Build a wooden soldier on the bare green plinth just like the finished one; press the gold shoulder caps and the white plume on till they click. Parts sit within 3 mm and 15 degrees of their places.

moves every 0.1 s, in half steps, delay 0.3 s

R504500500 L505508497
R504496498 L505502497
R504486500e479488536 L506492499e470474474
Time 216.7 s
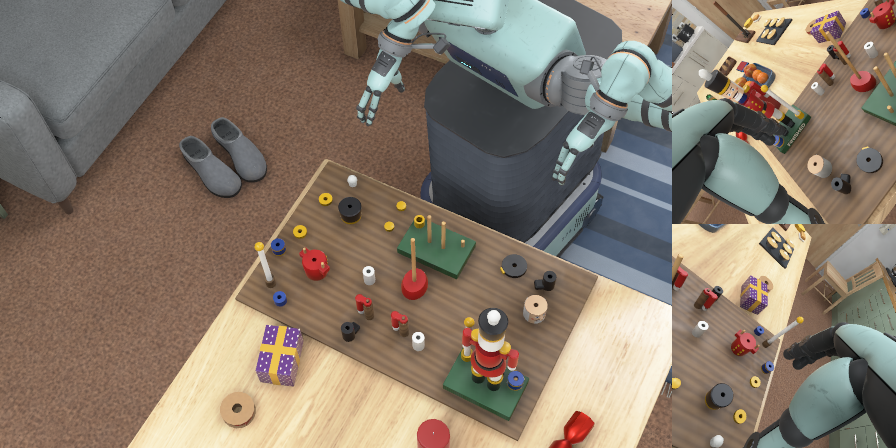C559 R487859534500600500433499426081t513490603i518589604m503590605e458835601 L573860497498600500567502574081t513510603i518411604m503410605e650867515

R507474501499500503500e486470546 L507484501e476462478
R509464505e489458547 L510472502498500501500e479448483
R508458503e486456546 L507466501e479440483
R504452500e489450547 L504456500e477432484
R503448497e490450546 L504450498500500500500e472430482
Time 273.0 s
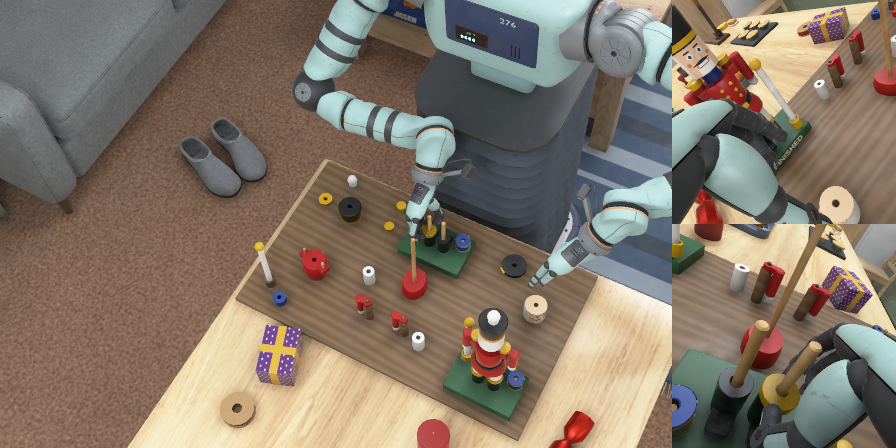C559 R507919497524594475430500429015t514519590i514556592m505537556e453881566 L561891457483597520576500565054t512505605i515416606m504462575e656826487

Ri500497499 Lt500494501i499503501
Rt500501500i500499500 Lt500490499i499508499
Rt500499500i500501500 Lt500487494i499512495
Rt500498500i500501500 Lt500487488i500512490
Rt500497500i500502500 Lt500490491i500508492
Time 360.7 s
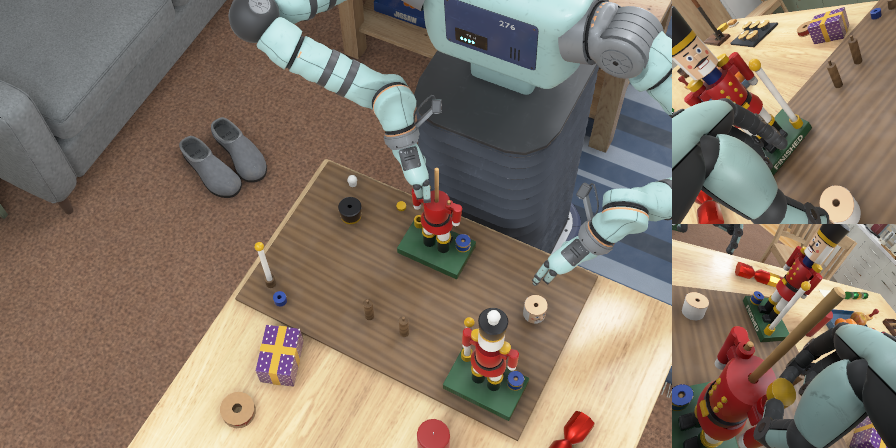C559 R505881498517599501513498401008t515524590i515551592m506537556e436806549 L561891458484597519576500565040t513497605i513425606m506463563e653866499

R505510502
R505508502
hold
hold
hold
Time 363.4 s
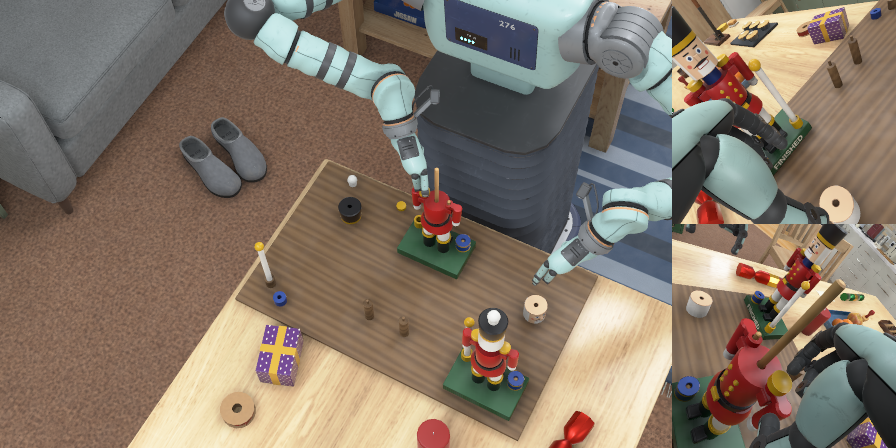C559 R505880503517599499513497401025t513513590i513565591m506536562e434807552 L561891458484597519576500565040t513497605i513425606m506463563e653866499

R505504502
R505506502
R505508502
R505510502
R506512503
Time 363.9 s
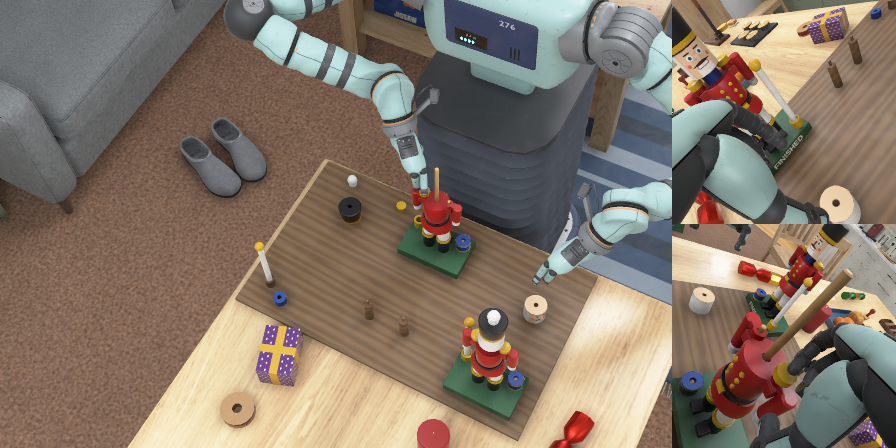C559 R504882504517599499513497401025t513513590i513565591m506536562e433809552 L561891458484597519576500565040t513497605i513425606m506463563e653866499

R506514503i499502502
R505516502i499502503
R505516502i499503504
R506512503i499504505
R506502503 L504502500
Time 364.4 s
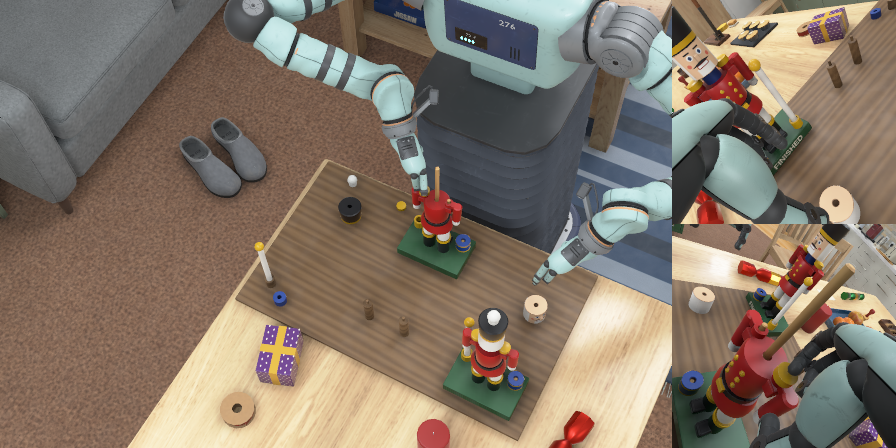C559 R504883504517599498513496401024t513513590i514563589m506536562e433810552 L561891458484597519576500565040t513497605i513425606m506463563e653866499

R506492503i498505506
R507484501
R507482501
Ri500499499
Ri501497497
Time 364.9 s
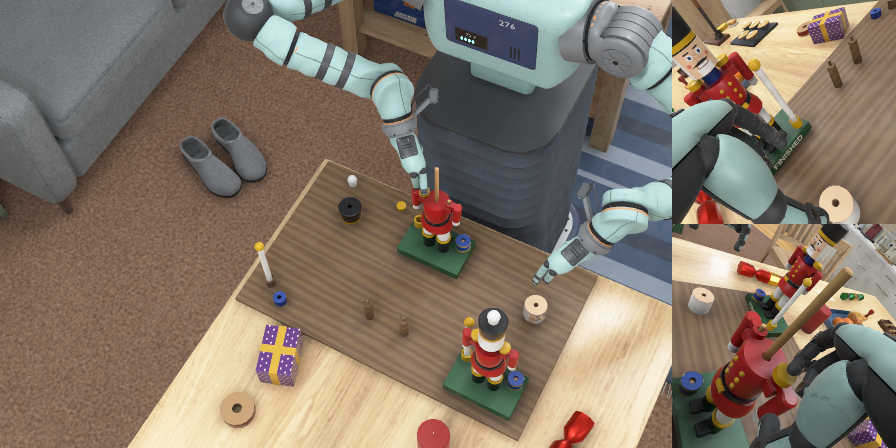C559 R504882504517599499513496401025t513513590i513566592m506536562e433809553 L561891458484597519576500565040t513497605i513425606m506463563e653866499

hold
hold
Li500499500
Lt500503500i500496500
Lt500507500i500491499
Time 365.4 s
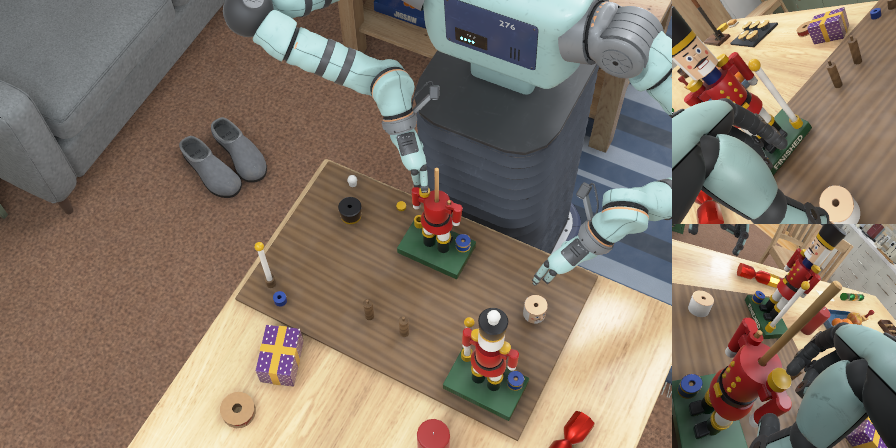C559 R504879504517599499513497401025t513513590i513565592m506536562e433807553 L561891458484597519576500565040t513497605i513425606m506463563e653866499

Lt500511499i500488498
Lt500510498i500490498
Lt500507499
hold
hold
hold
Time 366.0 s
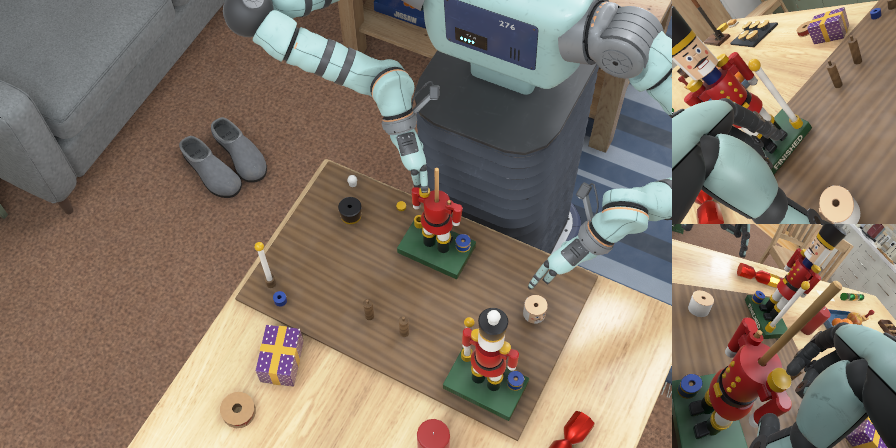C559 R504879504517599499513497401025t513513590i513565592m506536562e433807553 L561891458484597519576500565058t513508604i513412604m506463563e653866499

Ri500501501
Rt501498506i499505507
Rt502490512i499514512
Rt500482513i500517511
Rt500480507i501517505
Rt499486501
hold
Rt499497499
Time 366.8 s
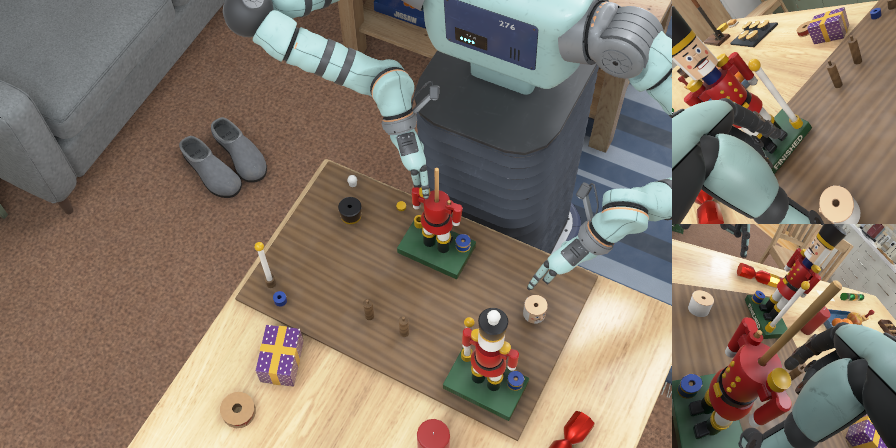C559 R504879504517599499513497401047t514500604i512582604m506536562e433807553 L561891458484597519576500565061t513511603i513411604m506463563e653866499

hold
R504492502t499509501i499496501e490490519 L505490502t500492501i500509500
R501476502t500515501i500490501 L505464502t500488497i500516492
R486468499498506497500t500515501i500488501 L492442507t500485491i500516488
R455478493495516487500t500513500i500487500 L466430517500498500500t500487487i500511488
R425496490490526478500t500513500i500488500 L436430529499494498500t500490489e434472409
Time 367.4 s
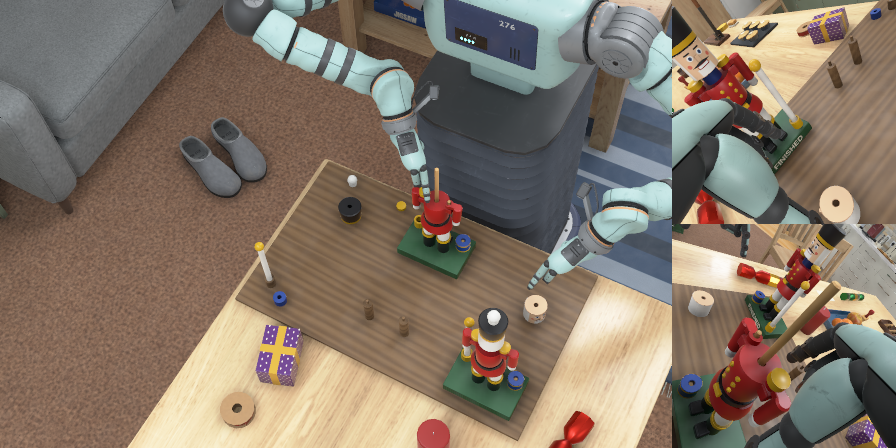C559 R504879504517599499513497401058t513491604i513588604m506536562e434805553 L561890458484597519576500565058t513509604i513413604m506463563e653865499

R405514487486532471500t500512500i500488500 L412442539499494498500t500496494i500504498e401484400
R398524487486536467500t500506500i500489500 L399452546500494500500t500497498i500503500e376486400
R397526485484538468500i500495500 L399454548498492501500i500502500e361482409
R400524486485538469500t500502500i500496500 L406458553498492501500t500497499i501504499m500500499e350478422
R402524485485538469500t500498500i500499500 L413462561498492501500t500498500i500501500m499500500e349472436
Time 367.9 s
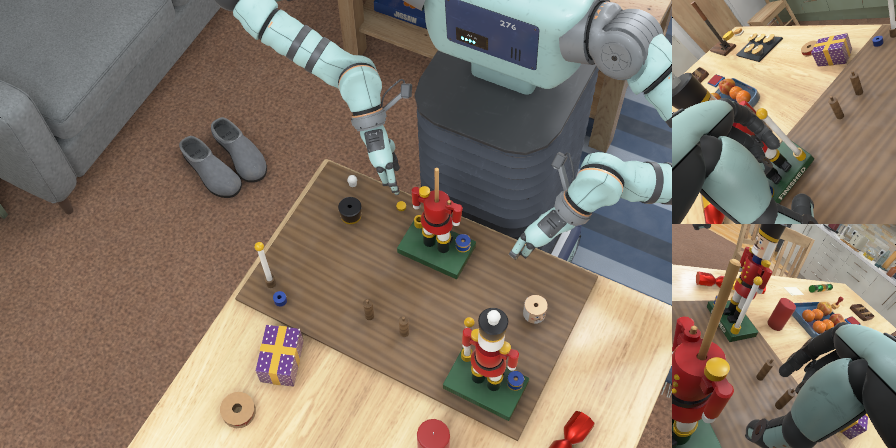C559 R489875501531594488494489401027t513513605i513568605m506536562e424809573 L547873463484597518574499567029t513490591i513432591m506463563e644856482

R402526485484538468500t500503499i500495499 L418466570498492501500t500497500i500503500m500500499e343466451
R400526486484538468500t500501500i500499500 L421472579499492498500t500499500i500499500m500500501e341462466
R400526486484540468500t500503500i500498500 L426480588499492498500i500499500m500500501
R402526485484540468500t500506499i500495499m500500499 L435484597500492500500m500500501
R403526484484538468500t500501500i500499500m499500500 L444490603500492500500
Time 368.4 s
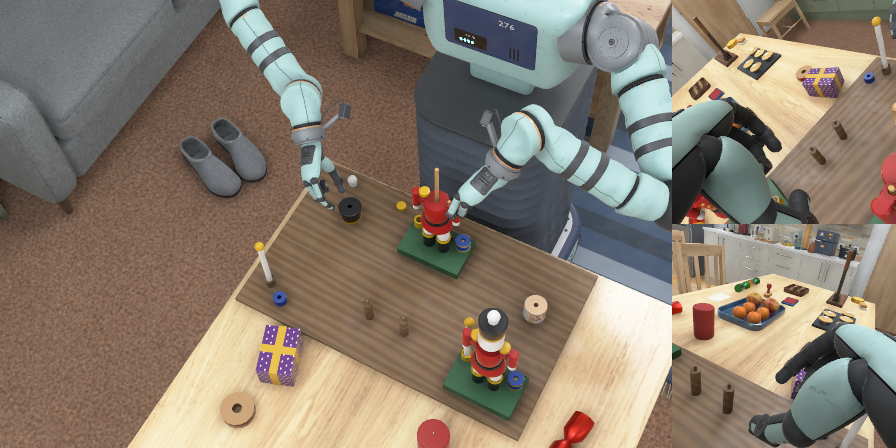C559 R459882496550578461456484412021t513516604i513561605m506536562e420823595 L520862479485598515569500572025t513487591i513436591m505463562e611848464

R408528483485538469500i500502500 L450496607499492498500m500500499e355450527
R420534485487534473500m500500501 L461508601499494498500e370466542
R438542487487528477500 L470522584500494500500e397490545
R456552488490522483500 L479538565
R477562492494514490500 L489556541501498502500
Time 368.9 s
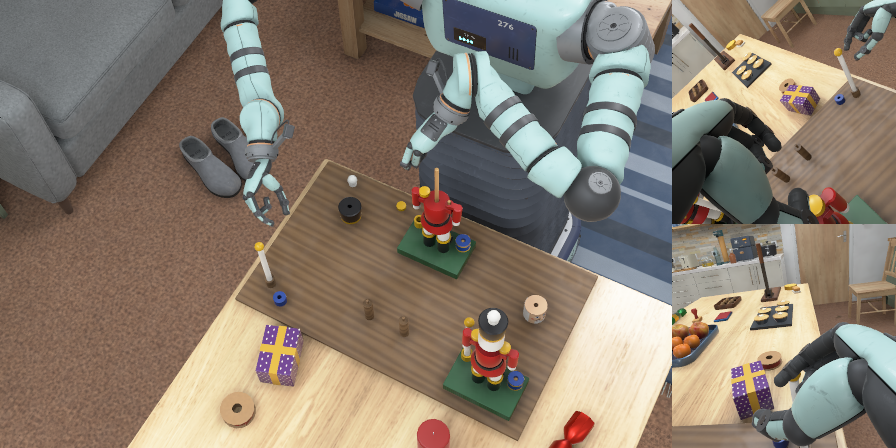C559 R430889491551555434424493435015t513519604i513558605m505536562e422842605 L501860506486598512563500577024t513486590i513435591m505463563e573830464

R493552495497508495500 L497568523
R502526496 L501578511e495590519
R506504499 L505584504e508596518
L505586502e514590520
L505584502e515578522
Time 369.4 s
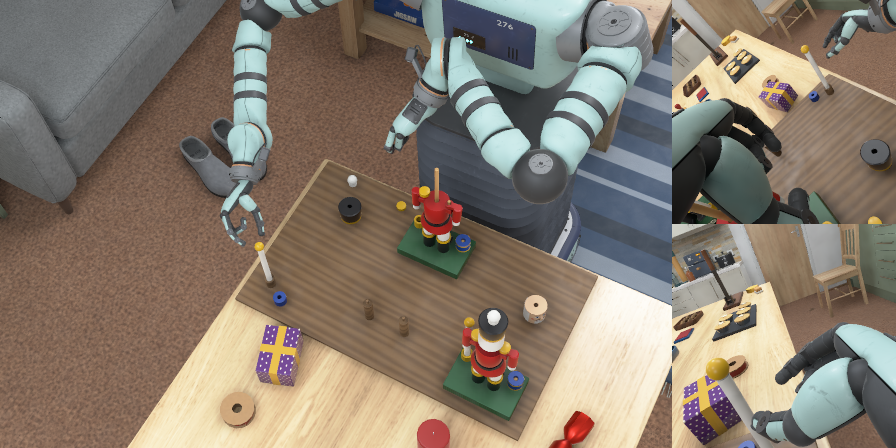C559 R418903489546543422414500449018t513518604i513560605m506536562e429861605 L495873521486599511561500579024t513486590i513435591m505463562e557833472

L506586503e512564521
L506586503
L505586502
L503584501
L503582501e497526520
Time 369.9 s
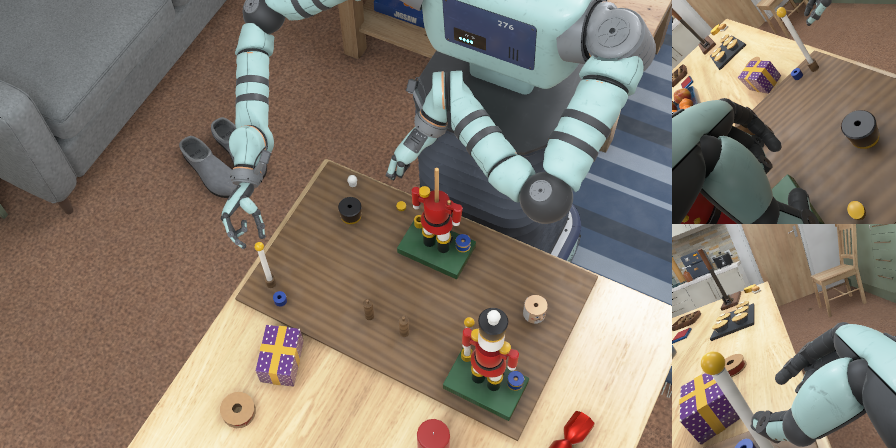C559 R418904488546543422414500449018t513518604i513560605m506536562e429862605 L495897521486598511561500579024t513486590i513435591m505463562e562854475

L505572502e492518518
L505552502e490512515
L504530500
L504512500
hold
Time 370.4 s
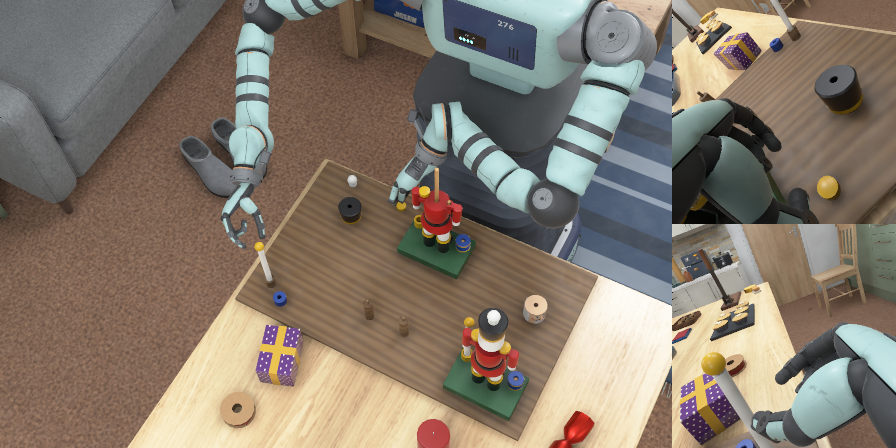C559 R418904488546543422414500449018t513518604i513560605m506536562e429862605 L495920521486598511561500579024t513486590i513435591m505463562e566865480

hold
L500522504t500498500i500502500
L495544507499498498500t501496500i501505500
L495544507
L499534507t500497500i500505500e479504519
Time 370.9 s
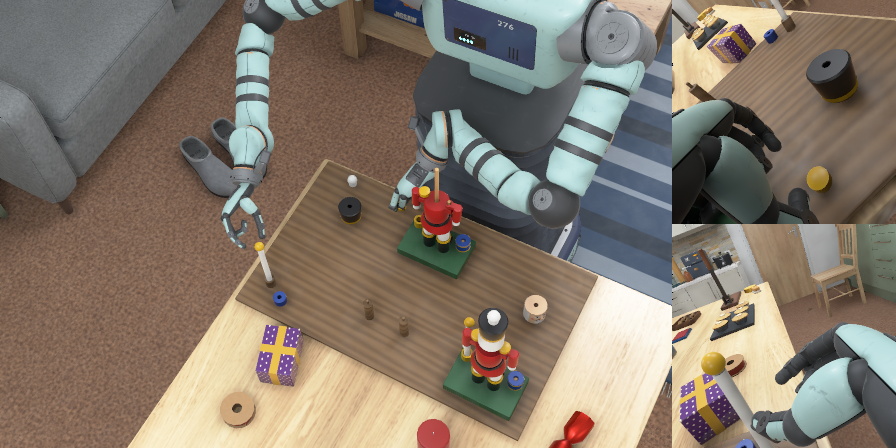C559 R418904488546543422414500449018t513518604i513560605m506536562e429862605 L495924521486598511561500579024t513486590i513435591m505463562e567867480

L502522503t500498500i500505500
L501512502i500505500
Lt500497500i500505500
Lt501497500i501505500
Lt501496500i501505500
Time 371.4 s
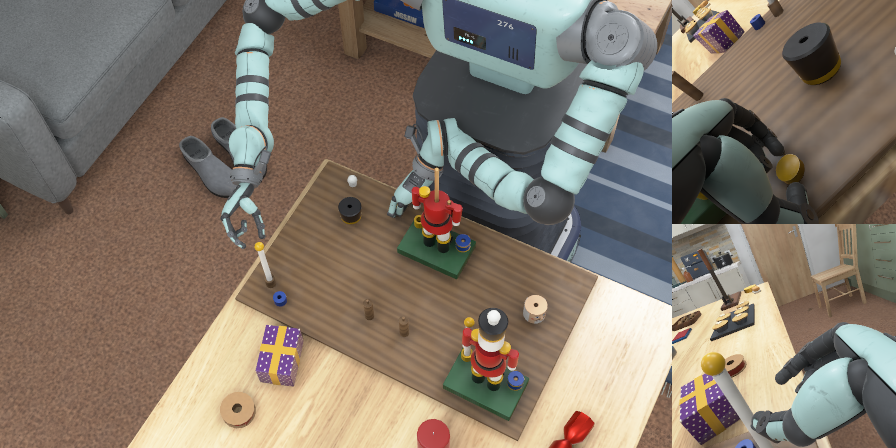C559 R418904488546543422414500449018t513518604i513560605m506536562e429862605 L493934522487599510560500580017t514482590i514442591m505463562e565871485

Lt501496500i501505500
Lt500498500i500501500
Lt500499499i500502499
Lt500497498i501504497m500500498
Lt500495498i501506497m500500497
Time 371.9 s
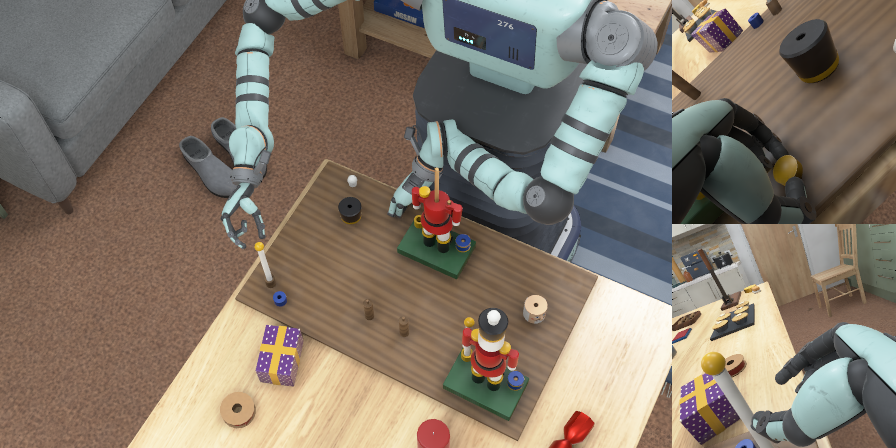C559 R418904488546543422414500449018t513518604i513560605m506536562e429862605 L493935522487599511560500580010t515478591i515448592m505463562e565871485

hold
Lt500495498i501507497m500500497
L505496502
L505476502m500500497
L503450501
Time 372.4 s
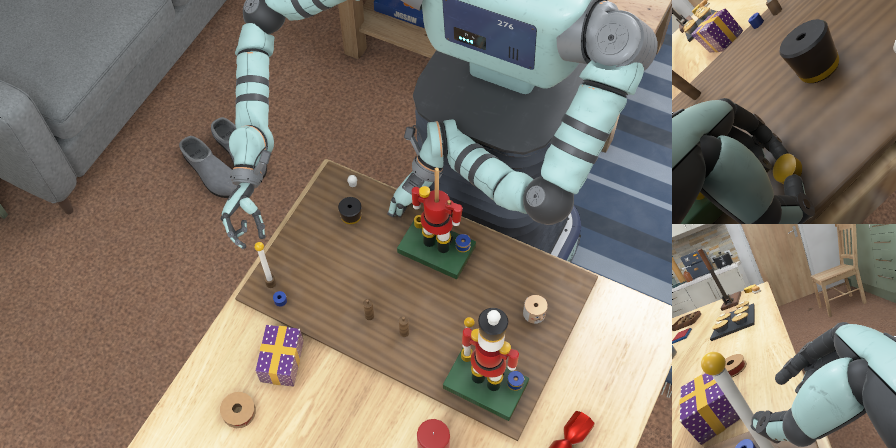C559 R418904488546543422414500449018t513518604i513560605m506536562e429862605 L493935522487599511560500580008t515476590i515448591m505463559e565871485

L503416501e479466484
L505390502m500500498e475454480
L504380502e472452484
L504380502e469448486
L506380499500502500500m500499498e469440486
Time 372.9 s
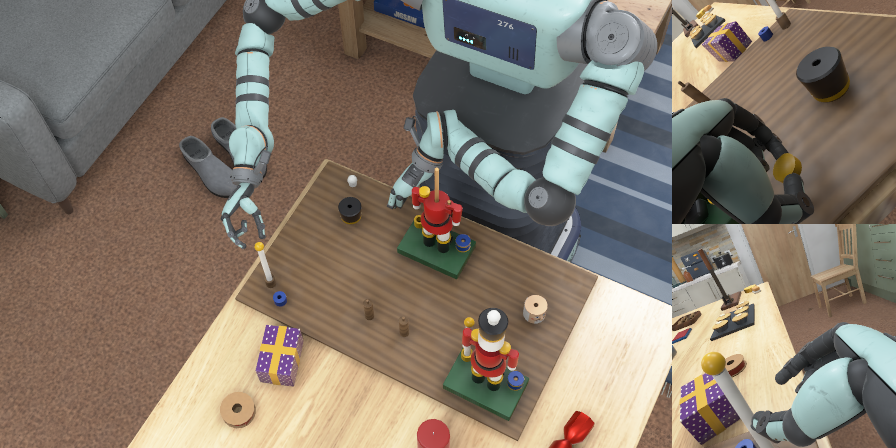C559 R418904488546543422414500449018t513518604i513560605m506536562e429862605 L493923522486598511560500580007t515476590i515448592m505463556e565867482

L508380493500504500500
L512386484500508500500
L517394470499514498500
L525402451499522498500
L532408438500528500500e562476463
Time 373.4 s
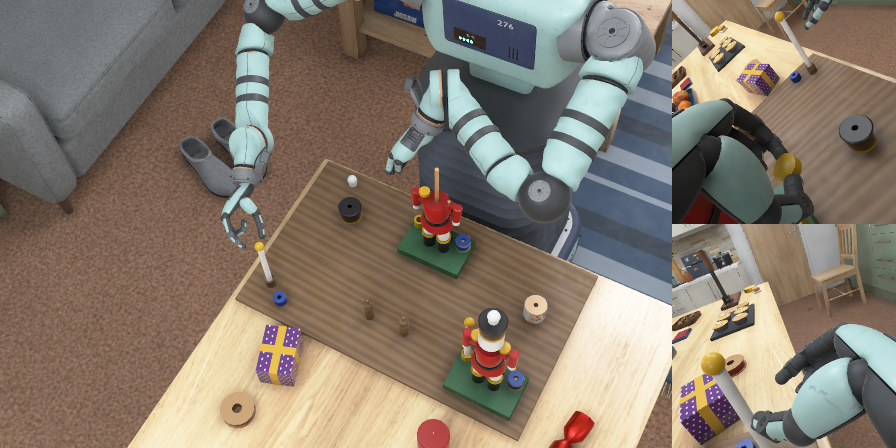C559 R418904488546542422414500449018t513518604i513560605m506536562e429862605 L493893522486598511561500579008t515475590i515448592m505463554e561852475

L542414432500532500500e576490468
L554422433500532500500e582494474
L559430439500532500500e579500481
L562444447500530500500e568506491
L554470458500522500500
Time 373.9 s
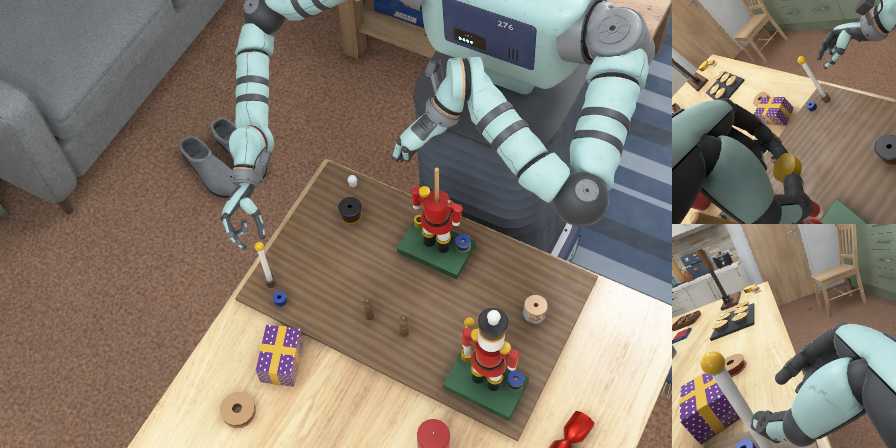C559 R418904488546543422414500449018t513518604i513560605m506536562e429862605 L500863507490599514578499563008t515475590i515448592m505462553e577838464

L541498467500516500500
L528530480500512500500
L516554488500506500500
L509572495e491574521
L504580500e488582528
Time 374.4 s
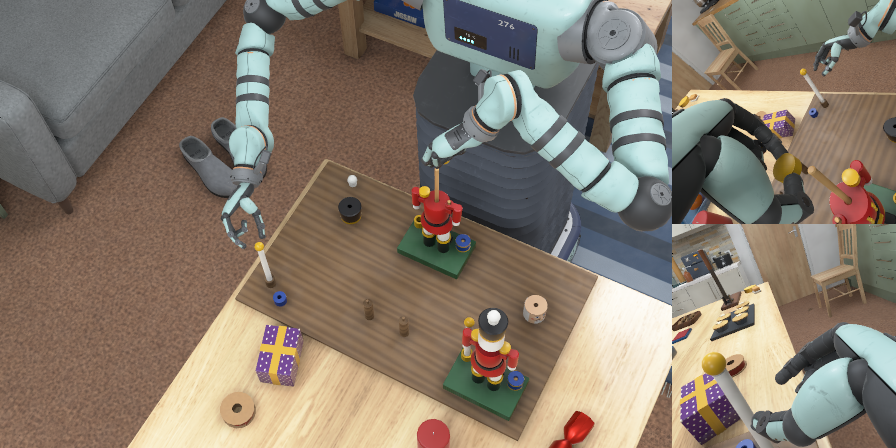C559 R418904488546543422414500449018t513518604i513560605m506536562e430862605 L514852494493599516591500542008t515475590i515448592m505462553e600840461

L504582502e490576531
L505576502e493566532
L505558502e490550527
L505536502e482532517
L503518501
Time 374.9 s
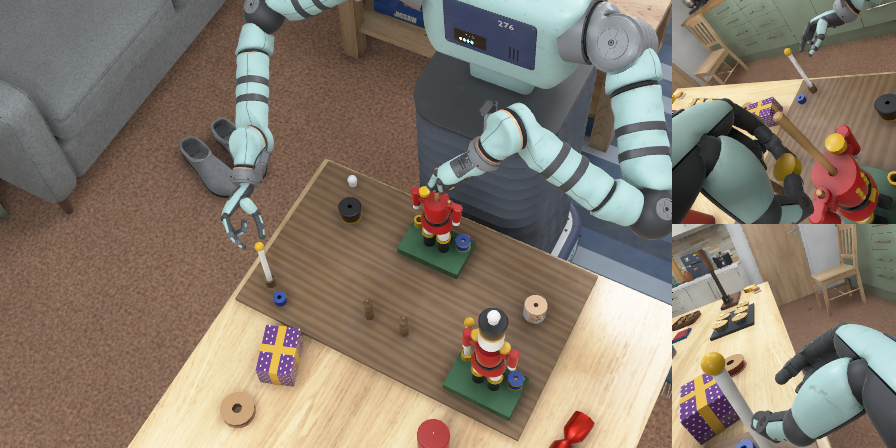C559 R418904488546543422414500449018t513518604i513560605m506536562e429862605 L516871492493598516592500539008t515475590i515448592m505462553e607859468

hold
L504500500
hold
Lt499497499i501508496
hold
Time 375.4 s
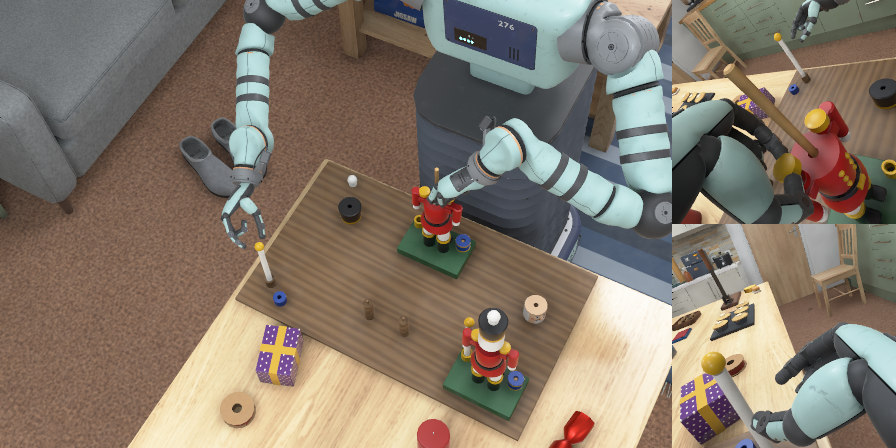C559 R418904488546543422414500449018t513518604i513560605m506536562e429862605 L516880492493599516592500539008t515475590i515448592m505462553e609866472

hold
L504500500
hold
hold
R514506485t500503500i500499500 L504502500497502502500
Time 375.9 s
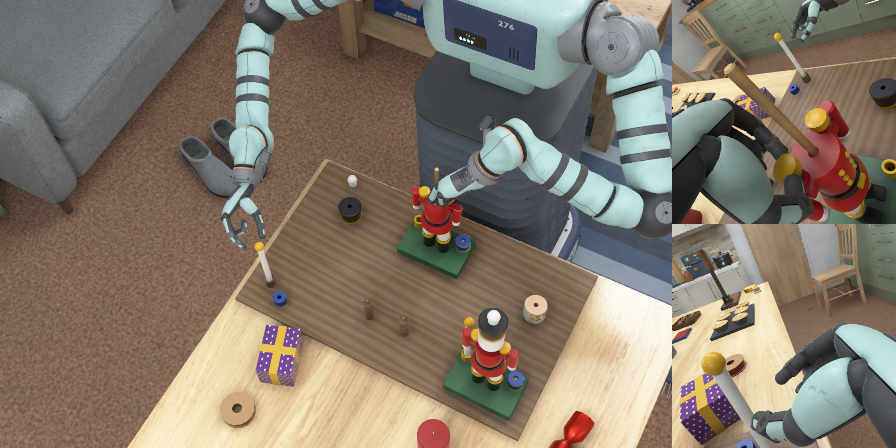C559 R418904488546543422414500449018t513518604i513560605m506536562e429862605 L516880492493599516592500540008t515476590i515448592m505462553e609866472

R522512469498500501500t500505500i500496500 L504504500490502503500
R524514466 L502506499489500504500
R523514471t500504500 L502508499490498506500
R520510479t500504500i500497500 L503510501493500504500
R515506487i500497500 L504510502
R510502494t500503500i500497500 L505508502
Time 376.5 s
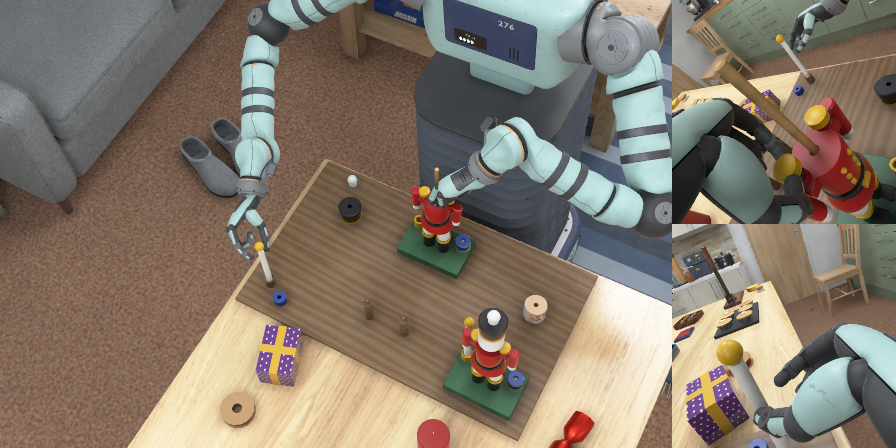C559 R421906483546542422414500449012t513522604i513558605m506536562e431866600 L516881491492599510592504539008t515476590i515448592m505462553e610868473

R504500500t500504500i500496500 L504506500
hold
Rt500504500i500496500
Rt500504500i500496500
R505498502t500504500i500496500
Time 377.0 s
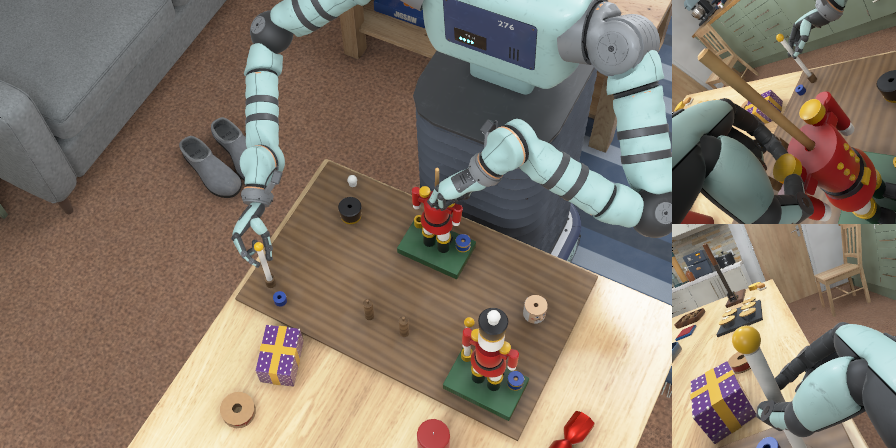C559 R423908479546542422414500449005t513528604i513553605m506536562e432869596 L516884491490599507592506538008t515476590i515448592m505462553e611870475

Rt500501499i500498499
Rt500505498i501495498m500500499
Rt501509496i502491496m500500497
Rt501510497
Ri501491497m500500497
R504496502m500500497
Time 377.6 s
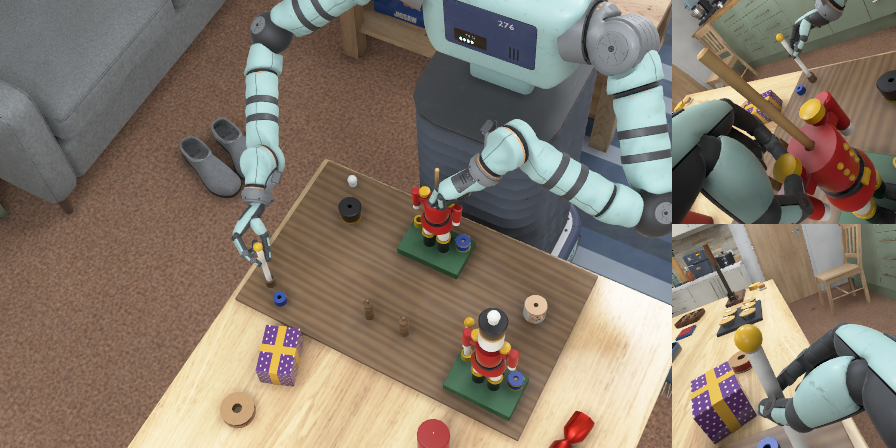C559 R423908479546542422414500449001t513530605i513550605m506536562e432869596 L516884491490599507592506538008t515476590i515448592m505462553e611870475

hold
Rt501509497m500500497
hold
hold
Rm500500498 Lt499498499i501504498
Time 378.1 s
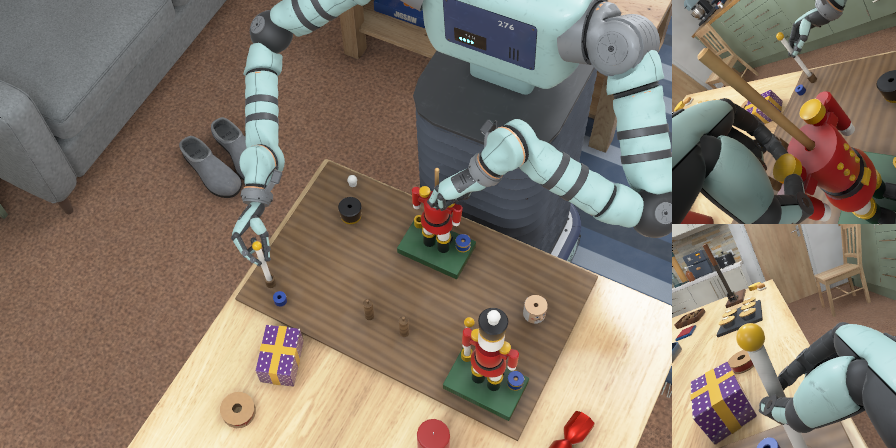C559 R423908479546542422414500449000t513531604i513549605m506537557e432868596 L516884491490599507592506538008t515476590i515448592m505462553e611870475

Lt500501500i500501500
Li500499500
Rm500501498 Lt500502500i500498500
Lt500502500i500498500
Lt500503500i500497500
Lt499508501i499491500m500501503
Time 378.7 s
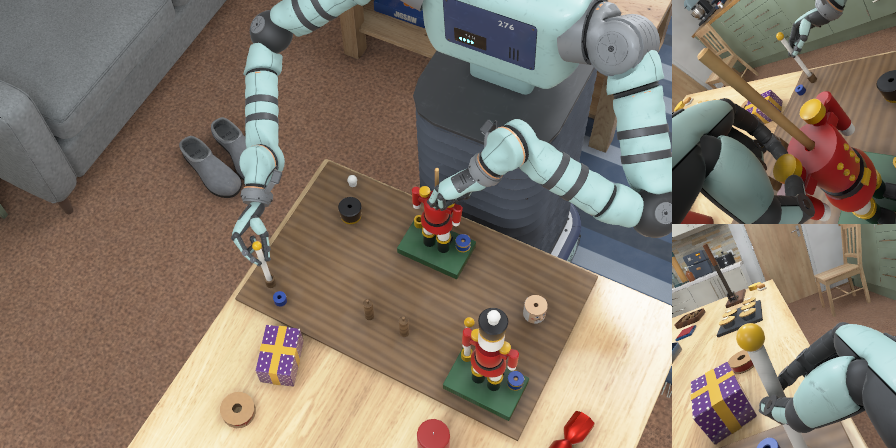C559 R423908479546542422414500449000t513531604i513549605m506537554e432868596 L516884491490599507592506538010t515477591i515447592m505462553e611870475

Lt499508500i499490499m500500505
Li499492499m500500505
Lm500500505
Lm500500504
Lm500501504
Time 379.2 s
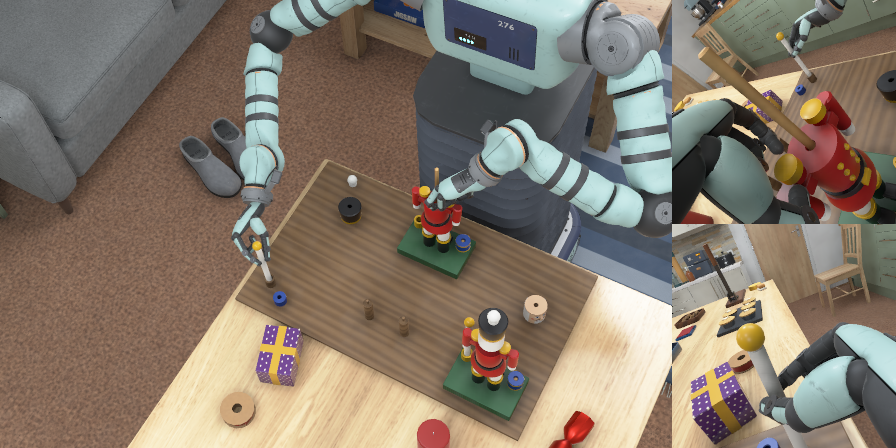C559 R423908479546542422414500449000t513531604i513549605m506538553e432868596 L516884491490599507592506538023t514485591i514437592m505463556e611870475

L504496502
L504488502
L512484505
L526486509
L532494512
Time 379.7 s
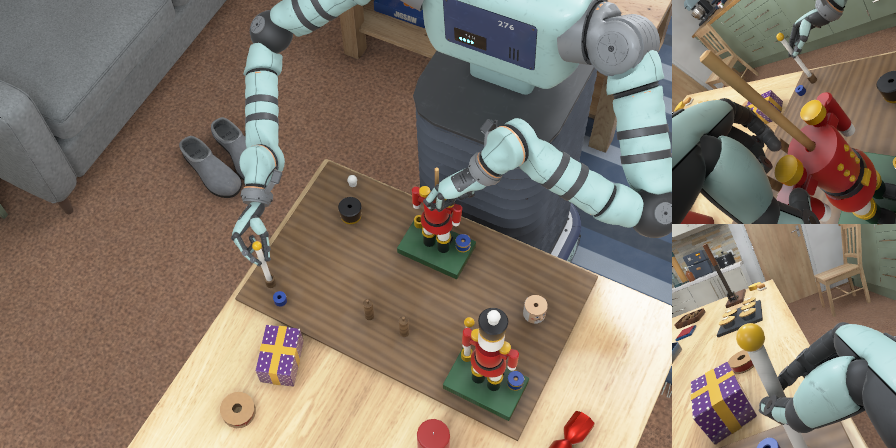C559 R423908479546542422414500449000t513531604i513549605m506538553e432868596 L516883492490599507592506538025t514487591i514435591m505464562e610870475

L529502511
L520506507
L511506503
L504506500
L503506498
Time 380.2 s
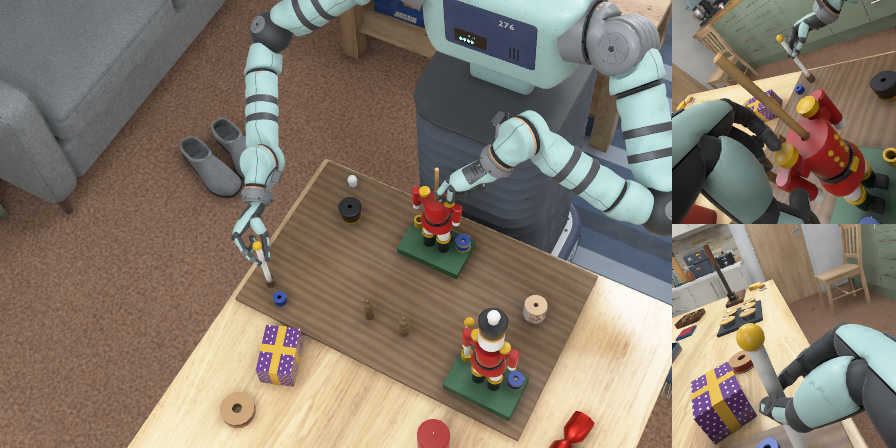C559 R423908479546542422414500449000t513531604i513549605m506538553e432868596 L522881494490599507592506539025t514487591i514435591m505464562e614868474

L504506500
L505508502
L504508500i499499501
L503510501i499499502
L503512501
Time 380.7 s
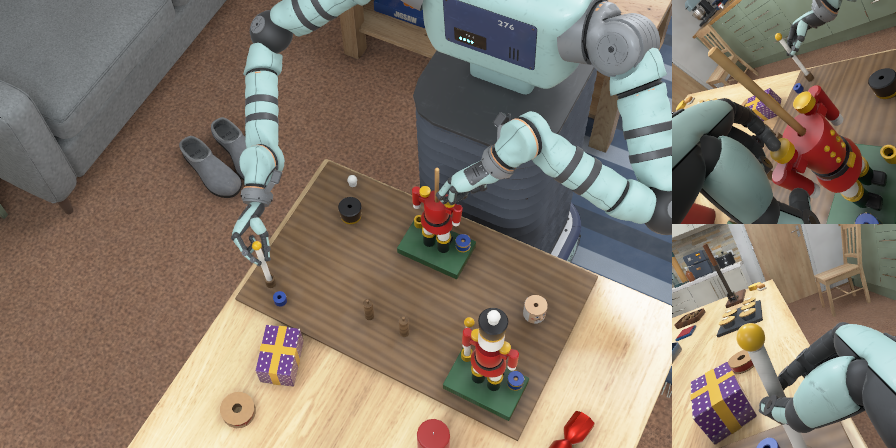C559 R423908479546542422414500449000t513531604i513549605m506538553e432868596 L522882494490599507592506538024t514487591i514436590m505464562e616869475

L504514500i499498503
L504516500
L504518500i499497504
R504500500 L504514500
L504504500i499496505
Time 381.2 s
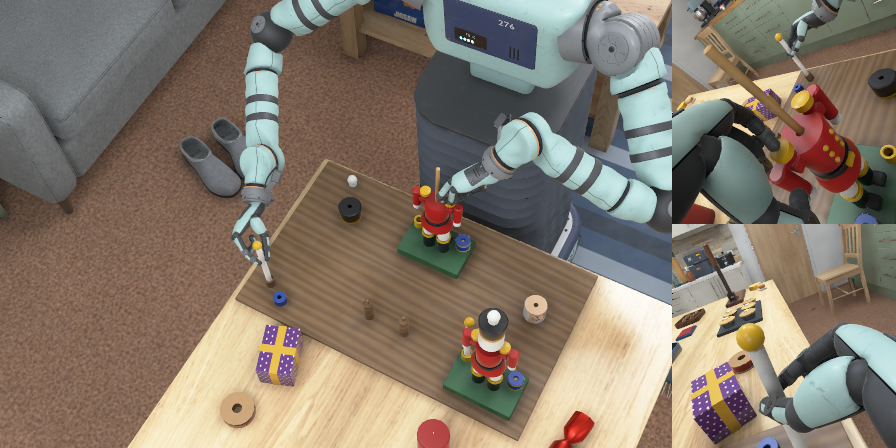C559 R423908479546542422414500449000t513531604i513549605m506538553e432868596 L522883494489599507592507538024t514487591i514436589m505464562e616869476

L503492498i498495506
L503484498
L503484501
L504490502i500501499
Li501503497
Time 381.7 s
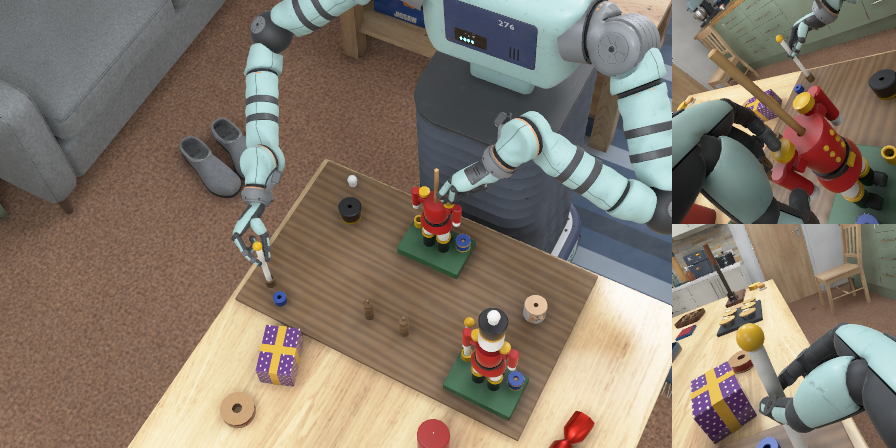C559 R423908479546542422414500449000t513531604i513549605m506538553e432869596 L522881494490599507592507538026t514487591i513433593m505464562e616868475

hold
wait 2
Lt500501504i499497505
L504500500t501507510i499489511
Lt500516513i499481512
Lt499520509i501483507
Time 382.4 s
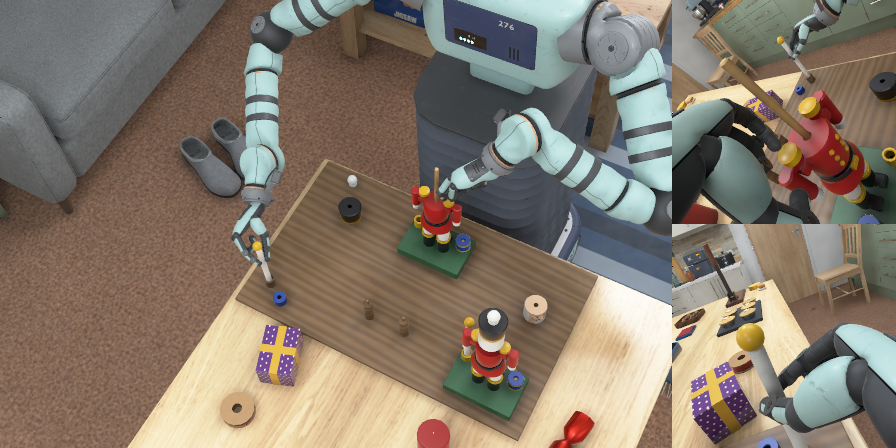C559 R423908479546542422414500449000t513531604i513549605m506538553e432868596 L522880494490599507592506538025t514487591i513435592m505464562e615866473

Lt500517503i501492502
Lt499509499i501496499
hold
hold
R505474502 L513496490504510500500t500494501i500503501e490500499
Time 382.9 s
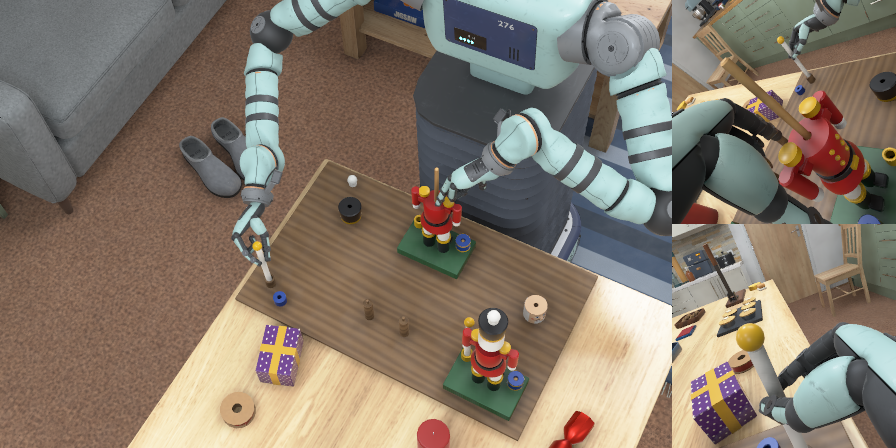C559 R423908479546542422414500449000t513531604i513549605m506538553e432868596 L522880494490599507592506538057t514508604i513413605m505464562e615866473

R506446503 L524494477510520497500t500490501i500509501
R511424512 L537500463514528497500i500506501
R518416524500496500500 L548510450517532497500t500494500i500504499
R533436546500490500500 L557532438516524500500t500496500i500503499e538504518
R550464568500488500500 L561556429514514501500t500495500i500502500e533522530
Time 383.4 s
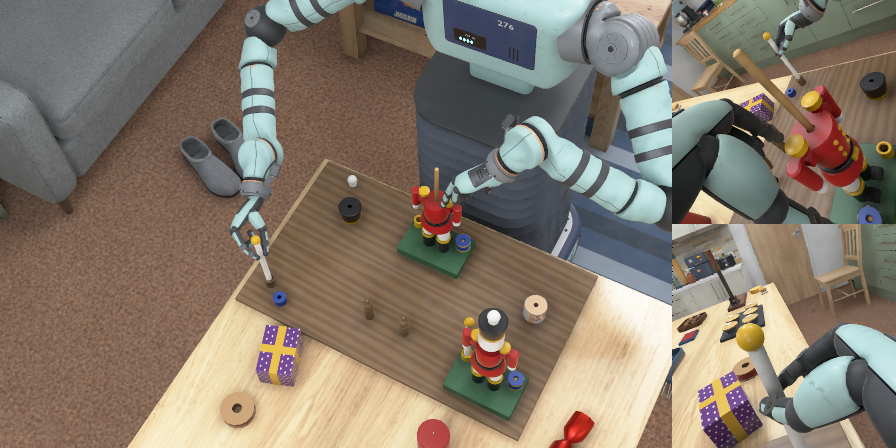C559 R424900479546542422414500450000t513531604i513549605m506538553e430864597 L525879491493599513596503529049t513503604i513419606m505464562e619865474

R563488586500484500500 L564572427512508500500t500499500i500502500e524526530
R568502595500482500500 L568580425509504500500e512524525
R574508589499480498500 L568584425507504501500e499524519
R581510578499480498500 L565582424507506501500e486524508
R588510562500480500500 L561578429507504501500t499500500
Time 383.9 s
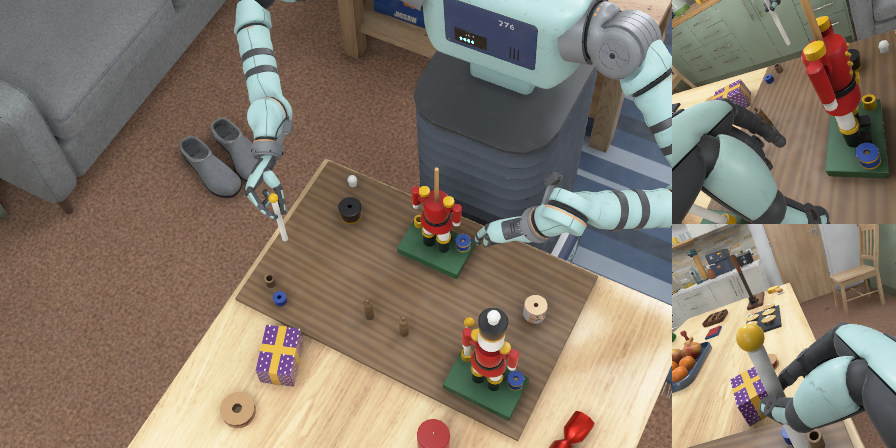C559 R435888497553543427419499441000t513531604i513549605m506538553e426852612 L540892473497596528599500513041t513497604i513423605m505464562e636865482

R591510547500480500500 L554570437507504501500
R596510531500480500500 L540550457504504500500
R603510515500480500500 L523530476
R610510500499480498500 L513514490501502497500
R614508486500482500500e493536444
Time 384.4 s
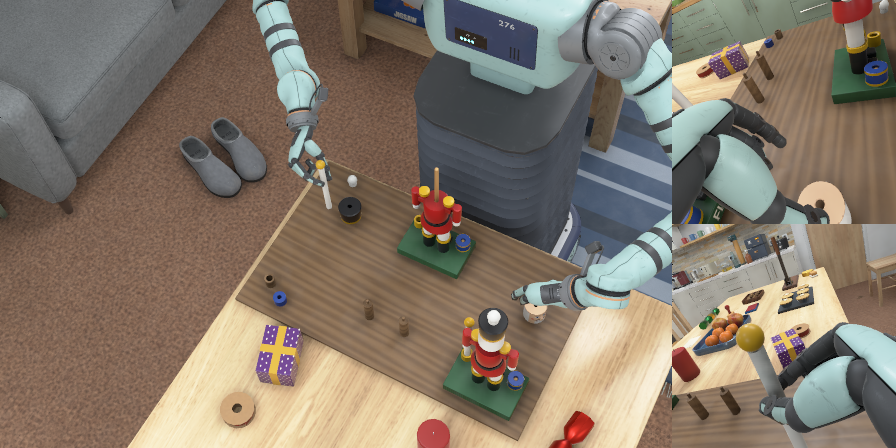C559 R455890513564543436429499429000t513531604i513549605m506538553e432852628 L555911455496593536600501510042t513498604i513424605m505464562e638870488

R613508477502482499500e492536429
R607508474502482499500e497540426
R592510475500486500500e502536435
R571512480500488500500e504526447 L503500501
R546512488501492502500
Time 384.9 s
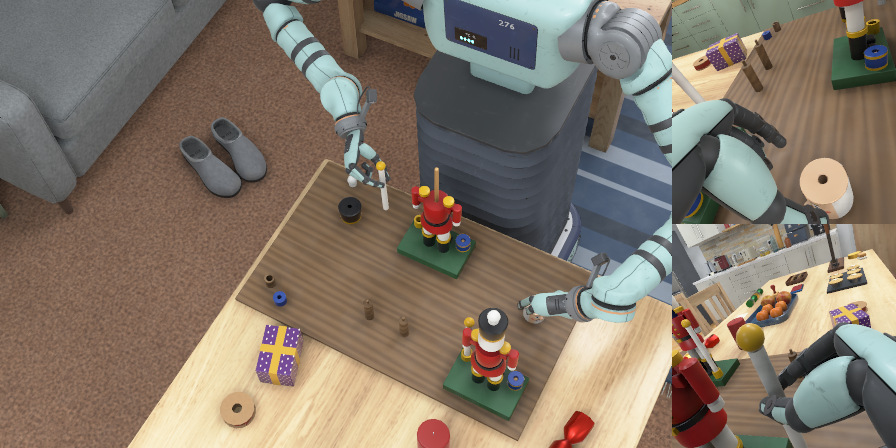C559 R488892512575542449444500417000t513531604i513549605m506538553e433862618 L558915451497593538600500508042t513498604i513424605m505464562e637871487

R528510496501496502500
R515506498
hold
hold
hold
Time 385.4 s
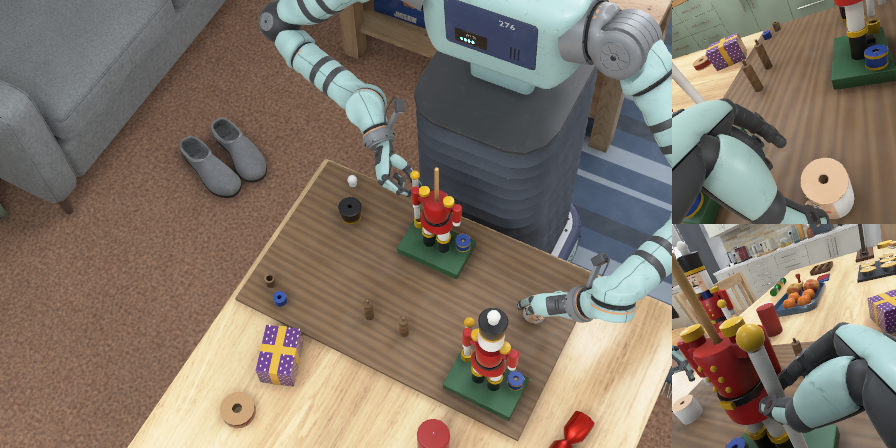C559 R501895508578542454450500414000t513531604i513549605m506538553e436872607 L558915451497593537600500508042t513498604i513424605m505464562e637871487

hold
hold
L501502502
R504502500
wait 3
R505502502t501510496 L505518509498496501500t500495500i500506500
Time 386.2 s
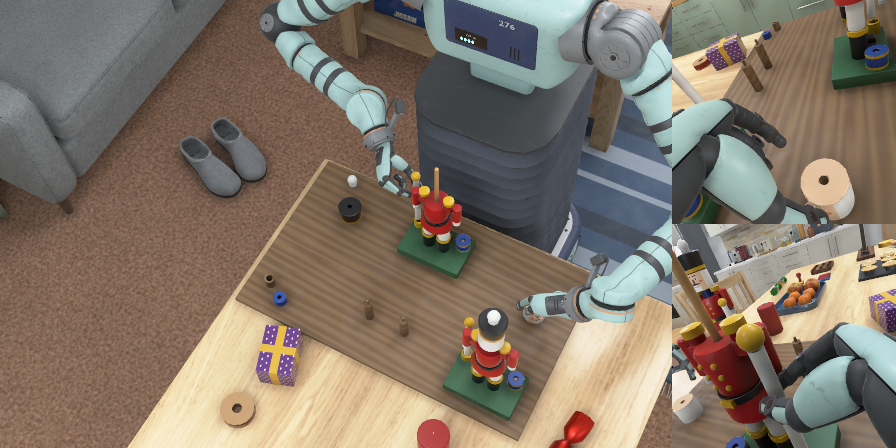C559 R501896508578542455450500413000t513531604i513549605m506538553e436872606 L558915451497593537600500508042t513498604i513424605m505464562e637871487

R508504502t502511496i502490497 L504536516498494501500
R511506503499500503500 L504540519500494500500t500495500i500506500
R508510502t501510497 L504534516500494500500t500496500i500505500
R505512502 L504528511t500496500i500505500
R505514502t499495502i499503502m499499510 L502520508t500496500i499505500
R505520502t499499502i499500502 Lt500496500i499505500
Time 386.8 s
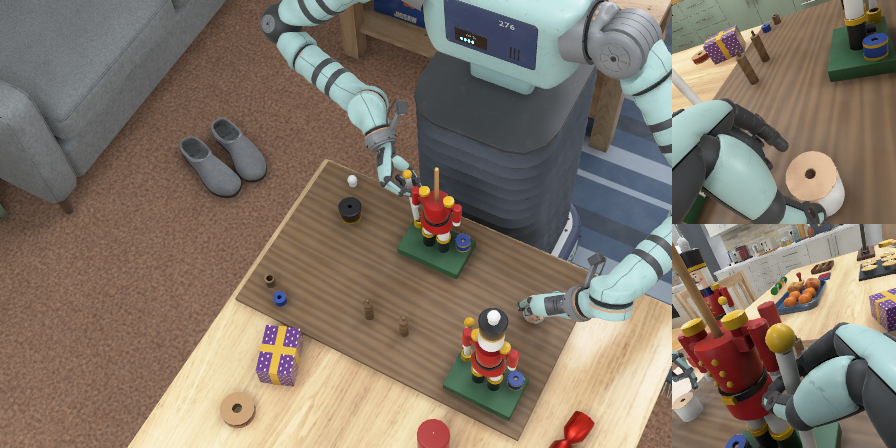C559 R502897508578543454450499413000t514536602i514545604m506538553e437873606 L558921454496593537599500512035t513494604i513429605m505464562e637874490

R505522502 Lt500496500i500505500
R504518500t499503501i500495500 Lt500496500i500505500
R503512501t500503499i501494498 Lt501498500i501502500
Rt501508497i502489496m500500498 Lt501493499i501507499m500500498
Rt501514494i502486494m501500497 Lt501488499i502511498m500500497
